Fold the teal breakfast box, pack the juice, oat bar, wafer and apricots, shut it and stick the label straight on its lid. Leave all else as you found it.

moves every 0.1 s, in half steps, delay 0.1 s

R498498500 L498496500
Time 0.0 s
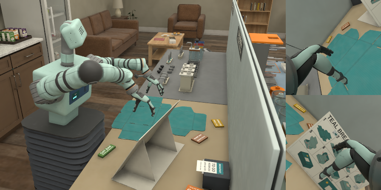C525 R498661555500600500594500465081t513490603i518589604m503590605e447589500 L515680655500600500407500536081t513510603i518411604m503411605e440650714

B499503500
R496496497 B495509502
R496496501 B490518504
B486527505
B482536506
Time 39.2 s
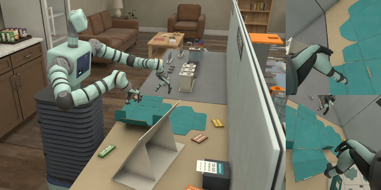C525 R484672600499600500587501550028t513511591i513568592m505536562e403644551 L532696696470595492408469475081t513510603i517411604m503410605e475657751

hold
Ri500500501
Rt501497506i500504507m499501508
Rt502490511i502512512m499507525
R498498502t499483512i503515511m498531539
Rt498483507i504515505m499549533
Rt499488502i502508501m499545517
Ri502504499
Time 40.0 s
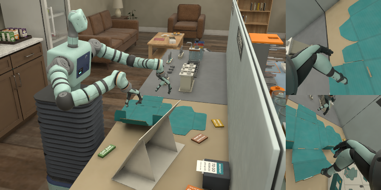C525 R484672600499600500587501550066t513495604i516586605m504562602e403644551 L532696696470595492408469475081t513510603i517411604m503410605e475657751

Rm500510500
Rt500499500
Rm500502500
Lm500502500
Li499500500m500517499
Li497500500m500537488
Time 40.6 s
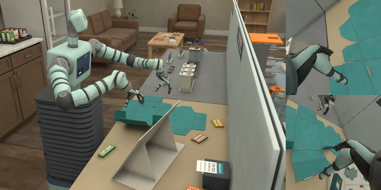C525 R484672600499600500587501550081t513489603i517586605m503590606e403644551 L532696696470595492408469475081t513511603i517411604m503411605e475657751

Li496500500m501546469
Lm502535464
Lm501516473
hold
Lm500502494
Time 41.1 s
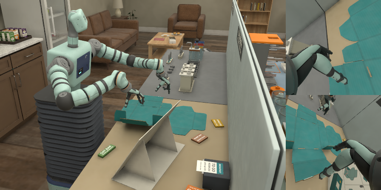C525 R484672600499600500587501550081t513489603i517586605m503590606e403644551 L532696696470595492408469475061t513511603i513411604m505463570e475657751

Lt500498501i500502501m500500496
R503498521500490498500 L498500502
R510502552500476498500 L498508502t500497501i499500500
R518506580500462500500 L498516502i500502501
R523508599500452500500 L498518502t500492502i500509502m500500499
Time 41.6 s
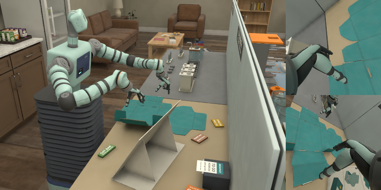C525 R486673605500600500582500557081t513489603i517586605m503590606e407646553 L532697696470595492408469475058t513509604i513412604m505463563e475658751

R525508609500448500500e583530564 L498516502t500498501i500502501
R525508611500446500500e584526574 L498514502t500496500i500503500
R524516607500448498500e577522579 L498514502t500493501i500507501
R522526603500450498500e568522584 L498514502t500500499i500502500m500500501
R518552580500462498500 L498514500t500499497i500503495
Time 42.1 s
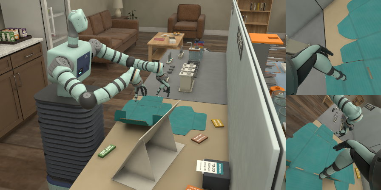C525 R493677634499600500546501589081t513489603i517586605m503590606e429652570 L532702696470595492408469475048t513502605i513419606m505463562e474660751

R511582548500478498500 L498514500t500499495i500501494
R503602521500488498500 L496514499t500496494i500502494
R497610506 L496514497t500496494i500503494
R496600499 L496514497t500496494i500504494
R496584497 L498514500t500495493i500504494
